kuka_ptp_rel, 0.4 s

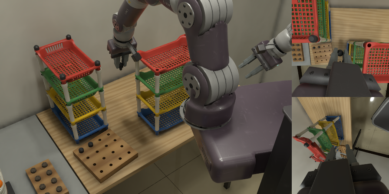R joints 2 -6 74 94 96 31 -33, 391 -88 346, 32 50 -81, -78 -34 -53, 35. L joints 22 16 61 63 7 21 -13, 516 363 356, 33 9 -94, 26 -97 0, 19. Torso joints 947. Base. Camera -505 432 1037, 76 -12 -64, -17 -98 -2

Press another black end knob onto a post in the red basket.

L: PTP_REL {A1 -9.06, A2 4.01, A3 -7.37, A4 -4.49, A5 -9.74, A6 7.60, A7 19.10}
L: GRIP(0.5)
